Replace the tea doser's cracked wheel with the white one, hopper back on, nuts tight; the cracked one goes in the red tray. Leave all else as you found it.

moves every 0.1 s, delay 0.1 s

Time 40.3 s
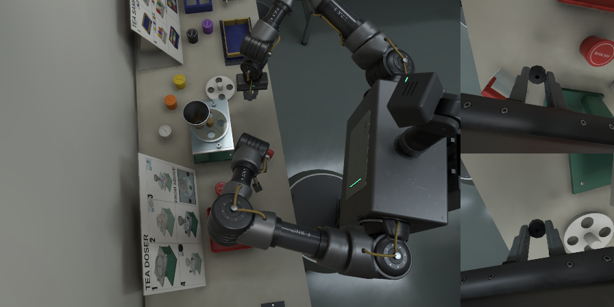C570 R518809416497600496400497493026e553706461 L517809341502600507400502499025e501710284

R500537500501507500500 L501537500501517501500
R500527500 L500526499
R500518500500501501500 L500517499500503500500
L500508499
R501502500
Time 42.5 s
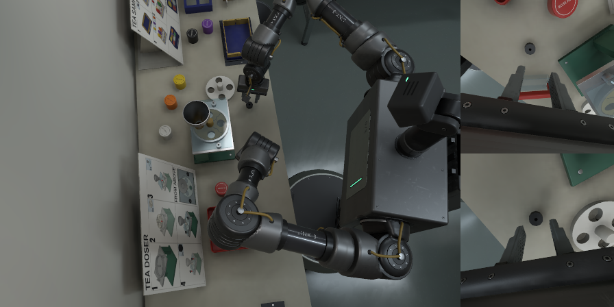C570 R518812416492600496401493516040e554712463 L516792341492599514431484571039e503696280

R499479499498514504505 L490463508500531510540
R499480500498514504500 L487466512499531511540e511472497
R499482500498514503500 L484472515499531512540e511476501
R499483500498513503500 L479477518498531513540
R499484500497513503500e507489502 L475483521498531513536
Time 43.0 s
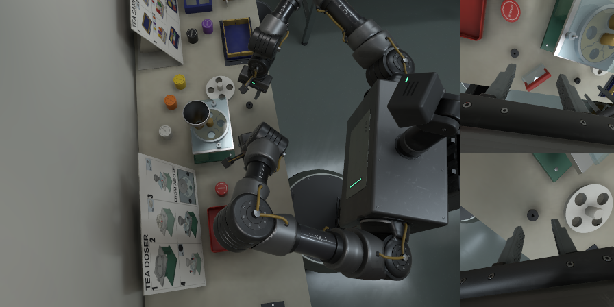C570 R518800416484599495410487543045e559706466 L509772347482596521490477597081e510679279

R498484500497514504500 L471488525497530513500
R498485500497514504500 L467493528496530513500
R499485499497513503500 L464496531496530514500
R499485500496513503500 L464499532496528514500
R499485500496513504500 L463501532496526513500e504505524
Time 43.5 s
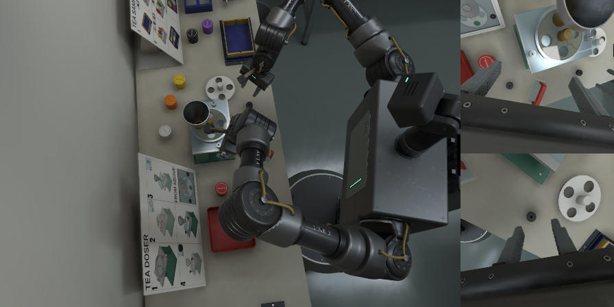C570 R517793416477597495423485562045e562702468 L495768359474593526541486590110e511679284

R499485500496513504500 L466503530497520511500
R499485500496513503500 L470504528498514508500
R499485500496514503500 L474507525499508505500
R499486499496513503500 L477509522
R499487499496511503500 L479509519500501501500
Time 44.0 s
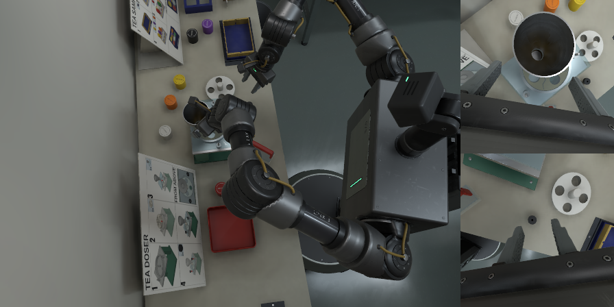C570 R517785416470595494441486579045e567699470 L478769374468590531569500573110e513683297

R499489500496509503500 L482508517
R500492500497506502500 L486506513
R500496500499503501500 L494504507
R500499499500501500500
hold
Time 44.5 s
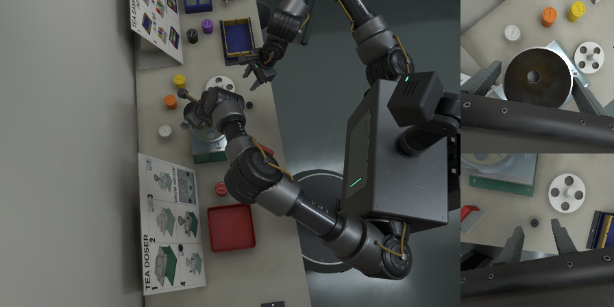C570 R516780416465593493453488588045e569698471 L470773382468590531570500572110e514690305

hold
L500499500500500500464
hold
hold
L500500500
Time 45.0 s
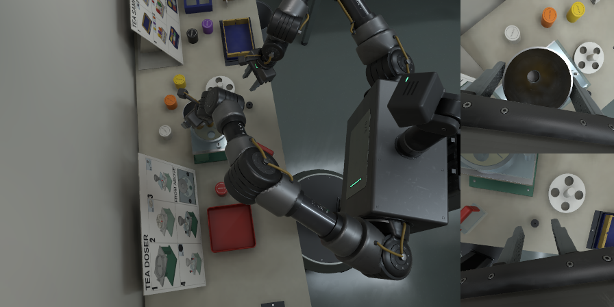C570 R516780416465593494453488588045e569698471 L470773382468590531570500572091e514690305

L500498500
L500489500
L500477500
R501500500 L500461500
L501452496
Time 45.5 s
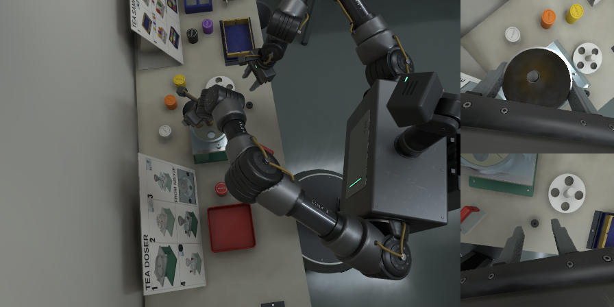C570 R516780416465593494453489588045e569698471 L470769382468590531570500572088e515688305

L501457480
L501470462
L500484448e492478448
L501494441e492482443
L502499440e493487442
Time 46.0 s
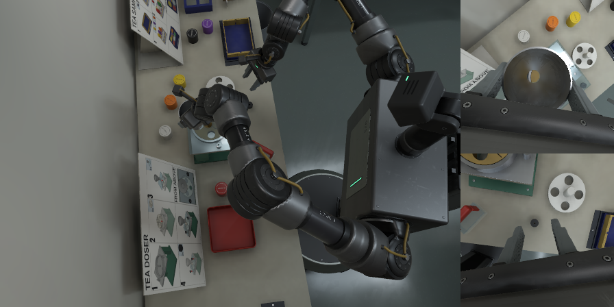C570 R516780416465593494453489588045e569698471 L470751370467589531570501572088e515675291

L503499440e495491442
L502499441e498494443
L502500441e501496444
L502500440e504497443
R499497498 L502499440e507499444
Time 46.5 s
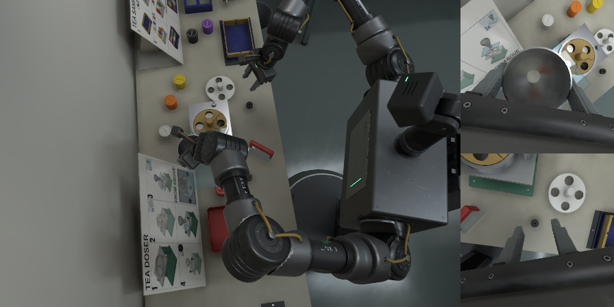C570 R516780416465593494453489588045e569698471 L471751339467589531570500572088e514670261

R494488494499503501500 L502500440e509502444
R486479487498506501500 L502500441e512503445
R475480476497507502500 L502499442e515504447
R465487465497508502500 L501499441e518506448
R459495461497508502500 L501500441e521509449
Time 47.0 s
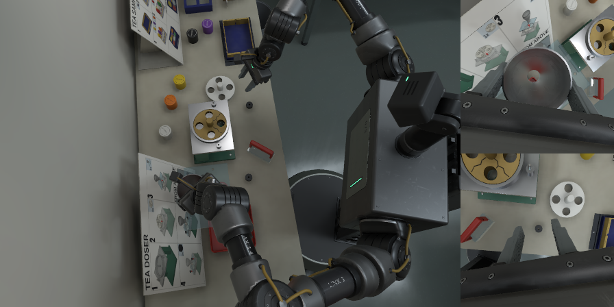C570 R510774411463593493459490591045e564693466 L472751309467589531570501572088e519671233

R458498460497508502500 L501500441
R459500461496508503500e464497461 L502499442e521520450
R460502461496508503500 L502498442
R462509463496508503500 L502499442e523526455
R466519467496508503500 L502500442e525527459
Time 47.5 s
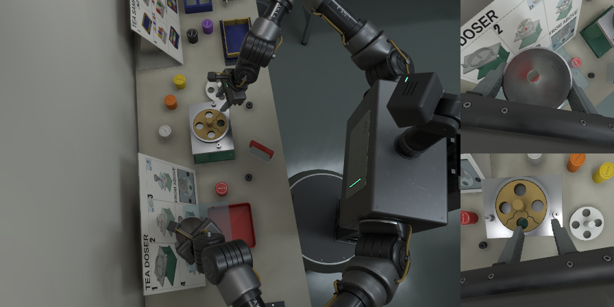C570 R489773391459591494473495596045e544690446 L473751278468589531570500572088e530679207

R478529480496507503500 L501500442e526524464
R491536493497505502500 L501499443e527520469
R499533501498503502500 L502497445e526518474
R502526503 L502497450e523516479
R502514501 L501498468e514509488
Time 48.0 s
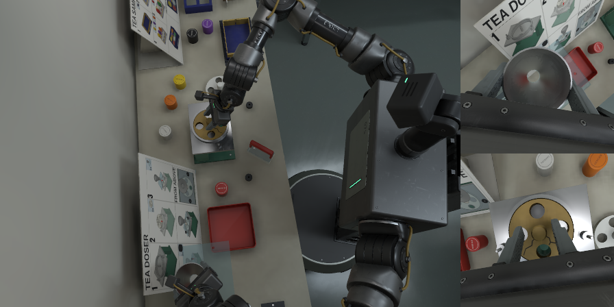C570 R479787381456589493484499599045e535701437 L474751248468590531570500572088e544691188

R501505500 L500499487
hold
hold
hold
hold
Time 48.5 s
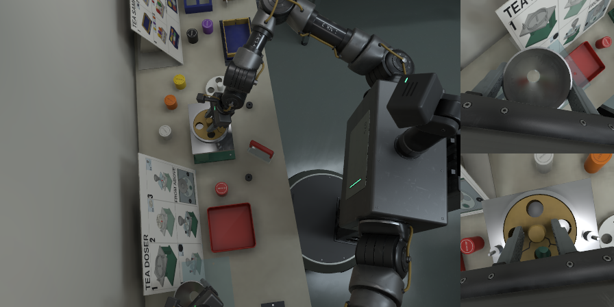C570 R480791381455589493484500599045e534704437 L474751240468590531570500572088e548694185

hold
hold
R500499500 L500499500500500499500
hold
hold
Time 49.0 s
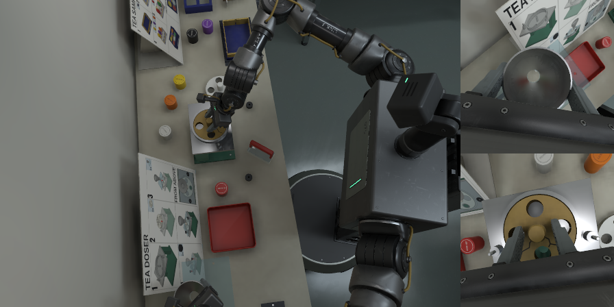C570 R480791381455589493484500599045e534704437 L474751240468590531570500572088e548693185

hold
R501500500500500500468
hold
L501498501
hold
hold
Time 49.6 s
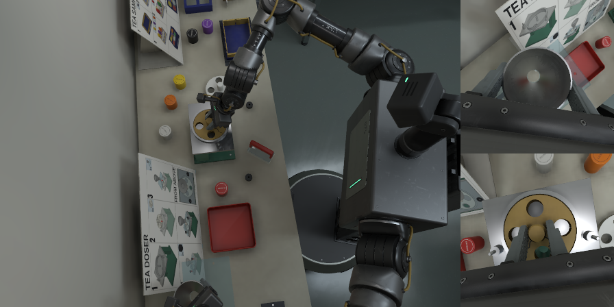C570 R480791381455589493484500599025e534704437 L474751240468590531570500572088e548693185

hold
R500497500
R500485500
R500471500
R501459499500498500500
R502456494500495499500
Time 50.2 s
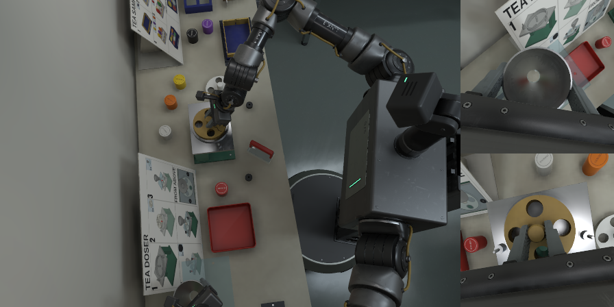C570 R480785381455589493484500599024e535700437 L474751240468590531570500572088e548693185

R506466476500491499500
R510482456501489499500e491483472
R512496444501488499500e484491462
R512503441500489499500e483498460
R513507442500490499500e484502460
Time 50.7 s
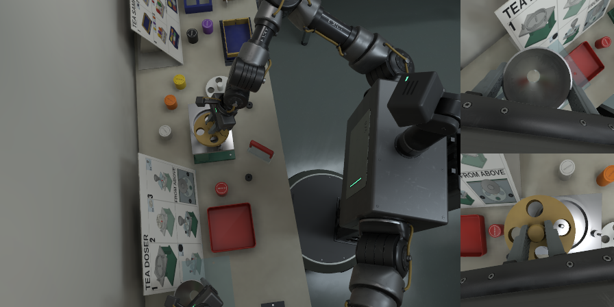C570 R483772366458590487469499595024e534691428 L474751240468590531570500572088e548693185

R513508443500490499500e485504457
R513509444500490500500e487505457
R513510443499490500500e488508455
R513510443499490500500e490509456
R512510443499490500500e492510455
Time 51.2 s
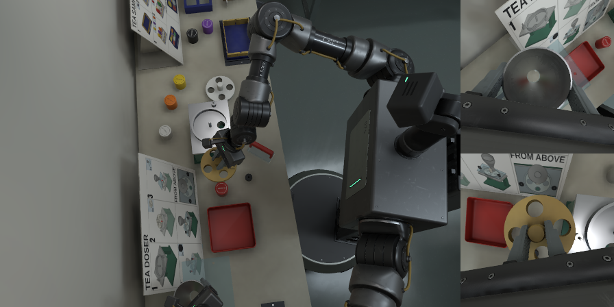C570 R490778333463591480451500587024e525694401 L474751240468590531570500572088e548693185

R512513445500490501500e495510455
R513516445499490501500
R512521448499489501500
R511527450499488501500
R509536458499488501500
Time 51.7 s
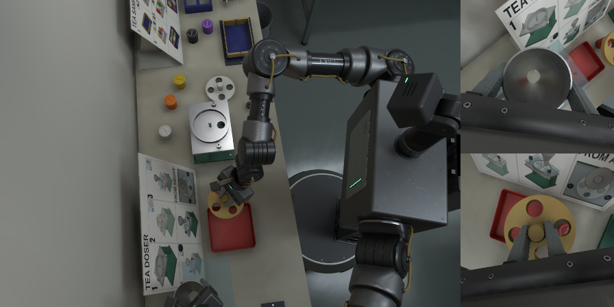C570 R496785307466590473437500578024e524700383 L474751240468590531570500572088e548693185

R508542467499488501500
R505542481499490501500
R503537492499493501500
R501522499499496501500
R501507501
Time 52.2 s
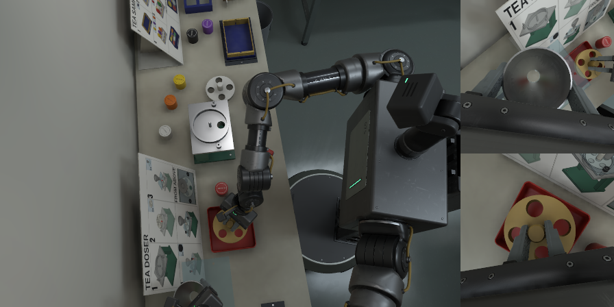C570 R499805292471590466424500565024e523716371 L474751240468590531570500572088e548693185

hold
hold
L501499500
hold
hold
R500499502
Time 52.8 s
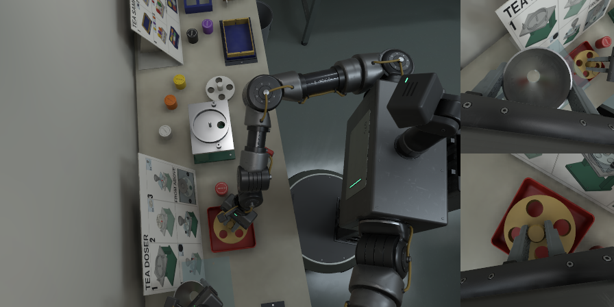C570 R499807292471589466423500564024e523718372 L474751240468590531570500572088e548693185

hold
hold
hold
R501510500
R502521499
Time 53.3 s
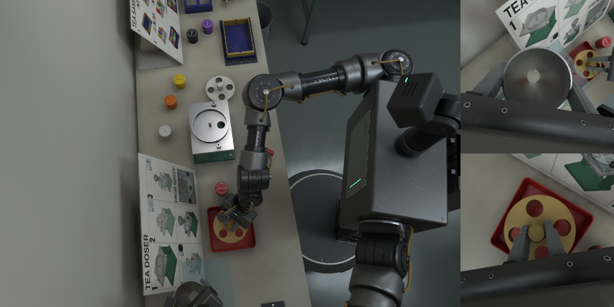C570 R499808292471589466423500564024e523718372 L474751240468590531570500572088e548693185

R502524499
R502521500e500524502
R501516500
R501512501
R501506501
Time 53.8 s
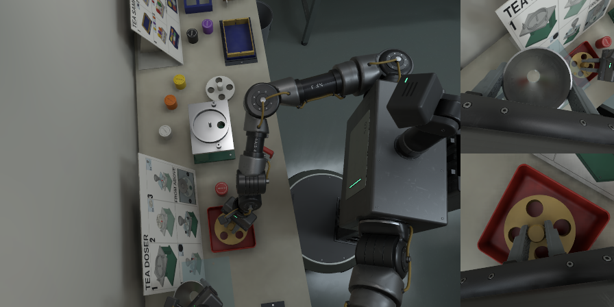C570 R499819292471589466423500564024e523729371 L474751240468590531570500572088e548693185

hold
hold
R500500500
hold
R500501500500500500520
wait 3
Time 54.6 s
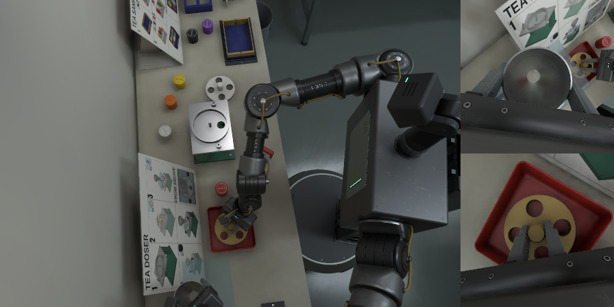C570 R500820292471589465423500564027e523729371 L474751240468590531570500572088e548693185

hold
hold
R501491500
R500476500
R500461501500501500500
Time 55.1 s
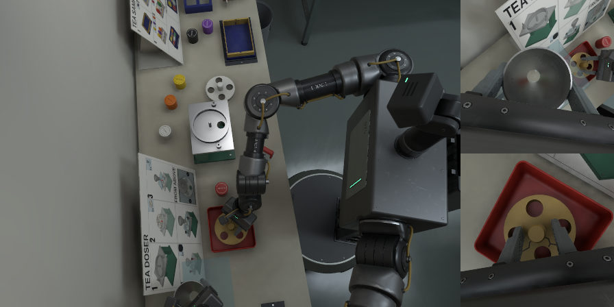C570 R500818292471589465423500564044e523727372 L474751240468590531570500572088e548693185

R501451501500504499500
R500448507501507498500
R499449516501508497500
R498458529501509498500
R496469543501509498500
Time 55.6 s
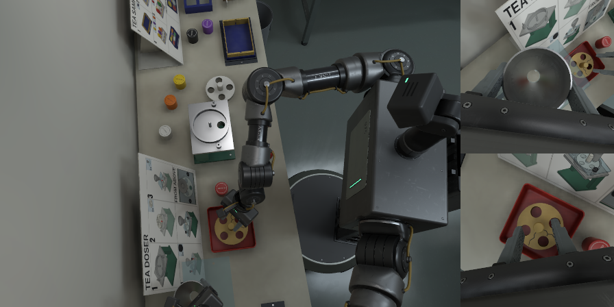C570 R499793296470590469429501571044e523709377 L474751240468590531570500572088e548693185

R496479552501509498500
R496485556501509497500
R496490557501509498500e503486546
R495493558501508498500
R496495557501507498500
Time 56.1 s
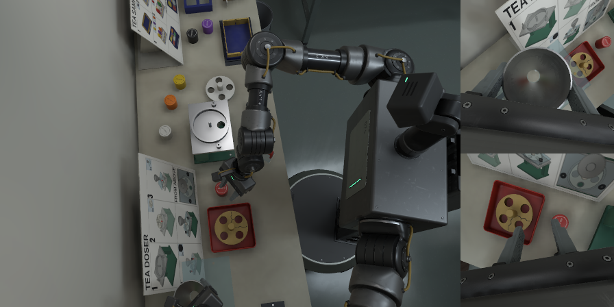C570 R497784320468591474441502580044e523702396 L474751240468590531570500572088e548693185

R496496558501508498500
R496496557501508499500
R496496558501508499500
R496495557501507499500
R496496557501507499500
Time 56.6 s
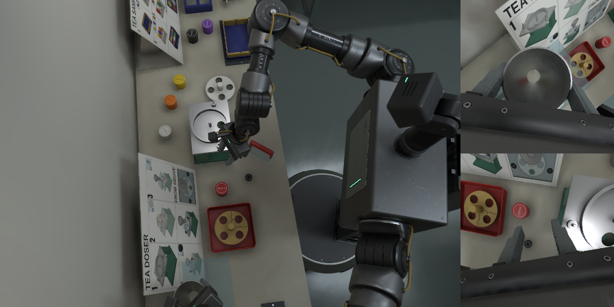C570 R495782349467592480452502588044e528700421 L474751240468590531570500572088e548693185

R496496557501508499500e521495542
R496496557501508499500
R496495557501508499500
R497495556501508499500
R496495557501508500500
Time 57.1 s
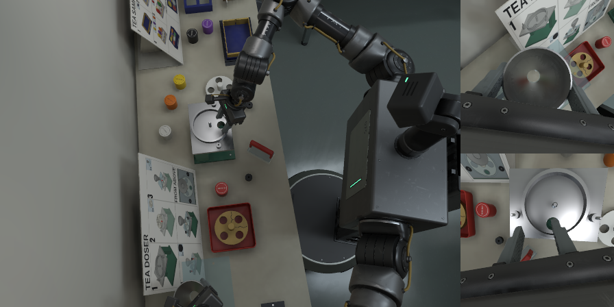C570 R492780378467593486465502593044e539699443 L474751240468590531570500572088e548693185

R496496557500507500500
R496498557500508500500e527500529
R496501557501509500500e525501525
R496507556501509500500
R496515555501510500500
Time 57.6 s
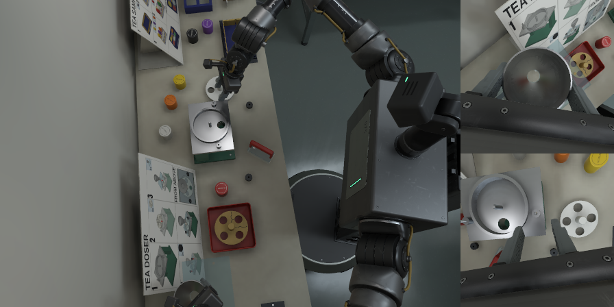C570 R490778408465593491478501598044e552700459 L474751240468590531570500572088e548693185

R496524550501511500500
R497533543501511500500
R498542534501511501500
R499549524501510501500
R499549514500508501500e497527501
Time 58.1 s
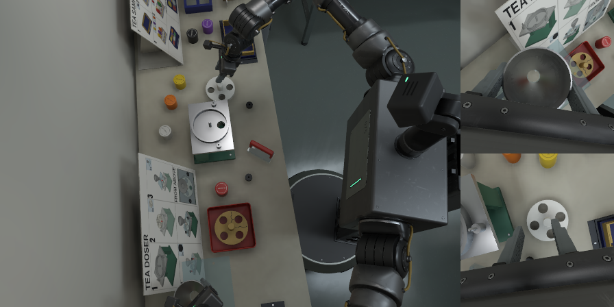C570 R488792432464593499497500600044e560710467 L474751240468590531570500572088e548693185

R500543506500507501500e495522498
R500529501
R501513499500502501500
R500502499
hold
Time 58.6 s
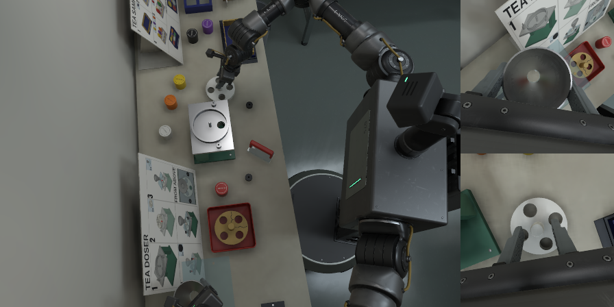C570 R487810436463593503507500600044e558720467 L474751240468590531570500572088e548693185

R500500500
R500502500
R500512499
R501522498
R501525499
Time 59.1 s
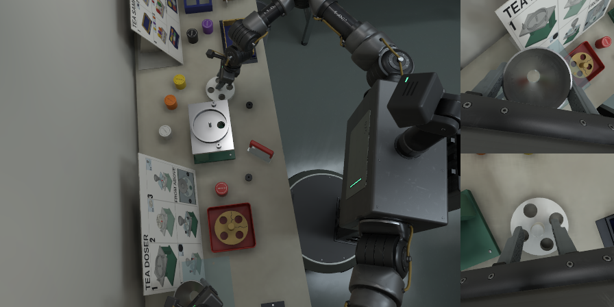C570 R487812435463593502507500600044e558721467 L474751240468590531570500572088e548693185

R500521499
R500512500
R501504500
hold
R501500500500500500468
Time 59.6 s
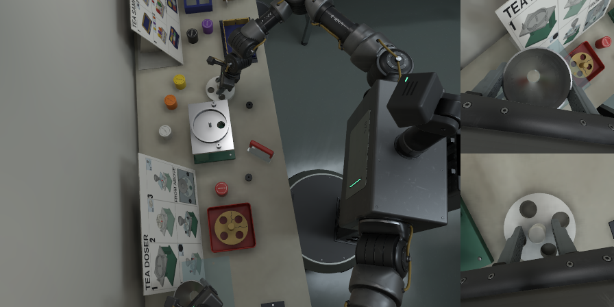C570 R487821435463593503507500600044e557727466 L474751240468590531570500572088e548693185

hold
hold
hold
hold
hold
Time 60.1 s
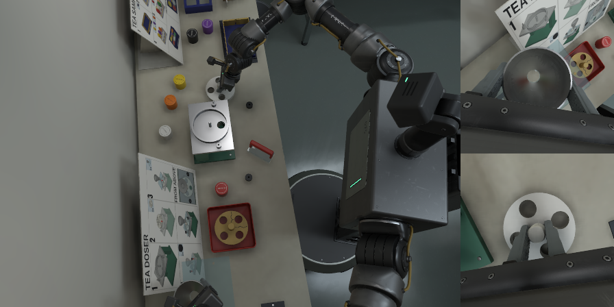C570 R487821435463593503507500600024e556727466 L474751240468590531570500572088e548693185

R500497500
R500485500
R500470500
R500456500
R501447500e505469503
R500444499500501500500e503466500
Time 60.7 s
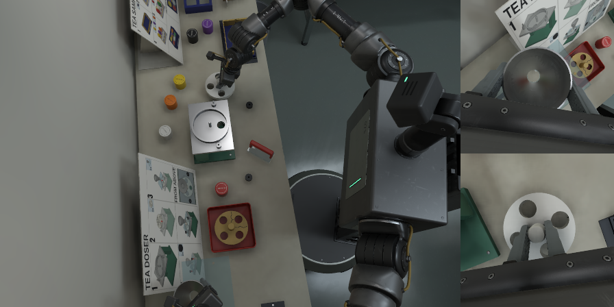C570 R487811435463593502507500600024e558721467 L474751240468590531570500572088e548693185

R500445496e502468498
R499448487500501500500e497471493
R497452476e491471487
R495461464501501500500e482473479
R493470455e476476473
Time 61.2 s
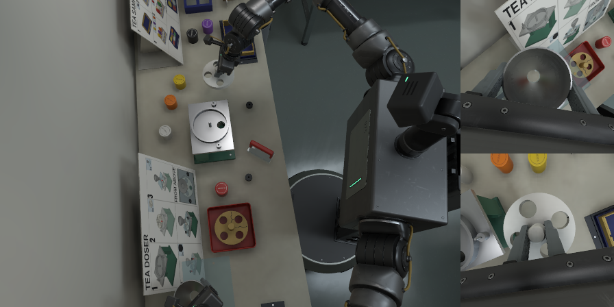C570 R487784430463593503508500600024e558705465 L474751240468590531570500572088e548693185

R493480449500501500500
R493488447
R492493446e471482459
R492496446e472482456
R493499446500501500500e473489455
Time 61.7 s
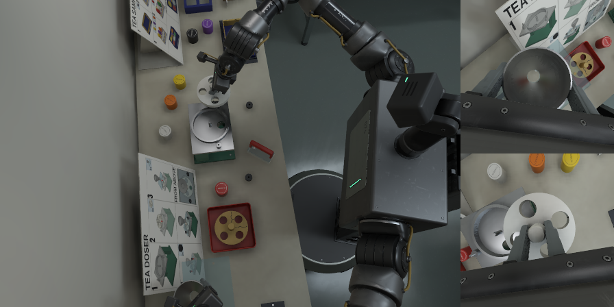C570 R483775405463593504510500599024e544696449 L474751240468590531569500572088e548693185

R494505448e474499457
R495513460
R497517475
R500513489
hold
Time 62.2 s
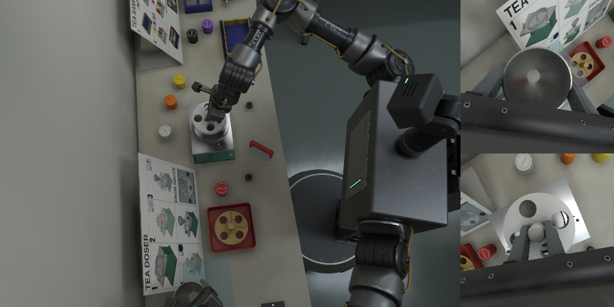C570 R480780382464593505511499599024e532696429 L474752240468590531570500572088e548693185

R501500501
hold
hold
hold
R500502500
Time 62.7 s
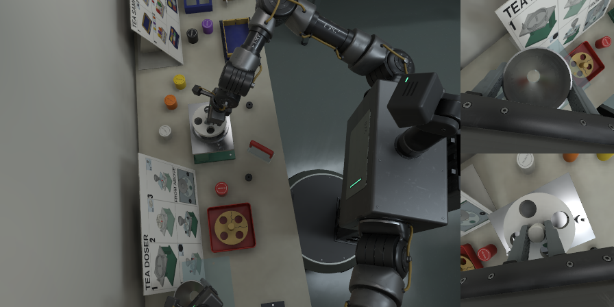C570 R480781382463593504511500599024e532697429 L474751240468590531570500572088e548693185

R501505500
R501508500
R501509500
R500513500
R501516500
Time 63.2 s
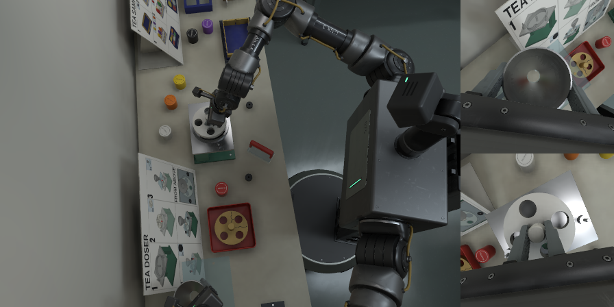C570 R480785381463593504511500599024e531700429 L474751240468590531570500572088e548693185

R501515501
R501512501
R501507500
hold
hold
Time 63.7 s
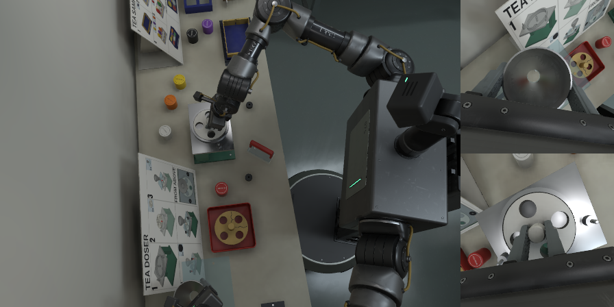C570 R480791382463593504511500599024e530704429 L474751240468590531570500572088e548693185

hold
hold
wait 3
R500500500500501500521 L500498522
R500498500 L500498544
R500486500 L500499557
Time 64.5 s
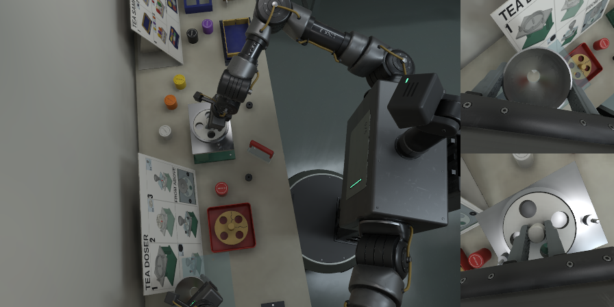C570 R480791381464593505512500599025e530704429 L474751245468590531569500572088e546693186

R501472501501498500509 L500499558e474481528
R503462502504490497500 L500498558e473480532
R507461504507480494500 L500498557e472481536
R516478512508474493500 L500498558e472483539
R525500522508471492500 L499498558e473485542
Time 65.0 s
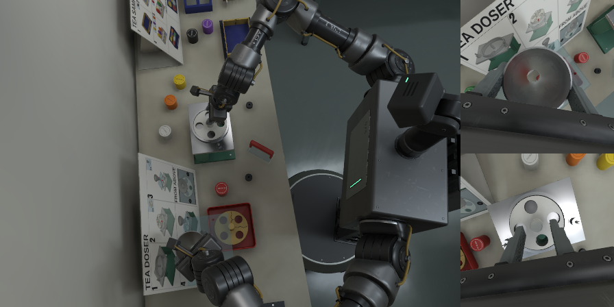C570 R482776382467594504493493600040e533694429 L473751275468590531569500572088e532683202

R531516530508470491500 L499498559e474487544
R533522533507469492500 L499498559e476487547
R535526532506470492500 L500498558e479488548
R536528531506470492500 L501499557e480491552
R534529530505471492500 L500498557e483493551
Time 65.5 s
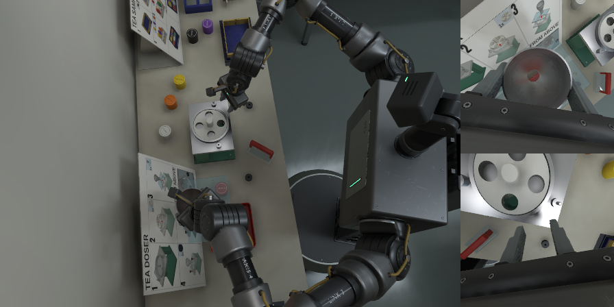C570 R498785398479598502442486580040e541695443 L472751305468590531569500572088e519677225

R533532530504470492500 L499499557e486494552
R531534529503469492500 L499499557e489496553
R529536526503469493500e512518519 L500498557e491498553
R525540522502469493500e507521514 L500498556e494499554
R521542516501469493500 L500498555e497500554
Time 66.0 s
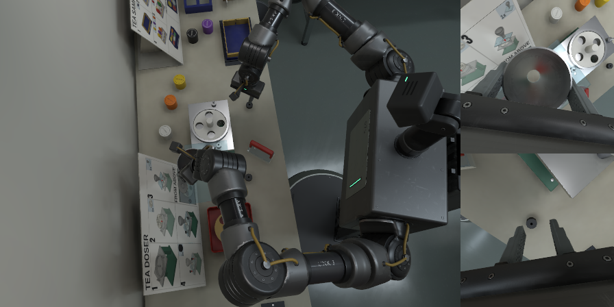C570 R514803412491600501407492536040e548704456 L471751335469590530569500572088e512674253

R513539510500474494500 L499499555e500503554
R507532505500480495500e496523500 L499499556e503505555
R503518502500488497500e497516499 L499499557e506506556
R501506500 L500500556
L501504555
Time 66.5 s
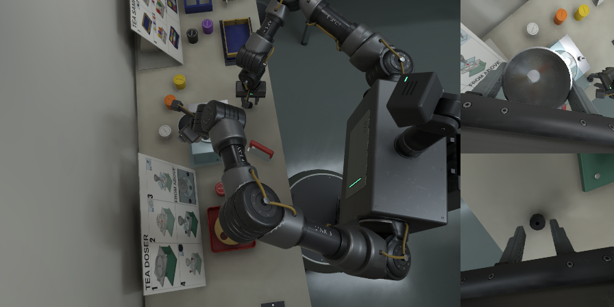C570 R519819416500600500400500501040e548715458 L471752364469590531569500572088e512676282

L500509551
R500499500 L500521534
L499531515
L499531502
L499524497
